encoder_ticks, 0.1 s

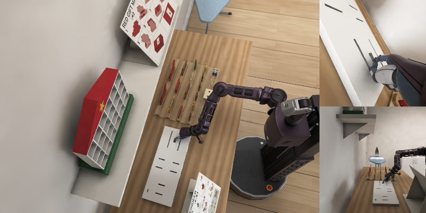R joints 85 22 -115 86 38 -61 84, 598 -69 19, 9 -18 -98, 99 6 8, 0, tips 28 66 79, 27 94 101, 5 34 54, -9 32 49, -19 31 46. Torso joints 655. Base. Camera 618 535 1794, 7 -42 -90, -100 1 -8
3016,2302,740,3031,2476,1359,2998,0,28,66,79,27,94,101,5,34,54,-9,32,49,-19,31,46,655,0,0,2048

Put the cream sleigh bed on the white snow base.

3035,2345,717,3070,2471,1365,3013,0,27,66,79,18,86,104,5,34,54,-9,32,50,-18,31,46,652,0,0,2048
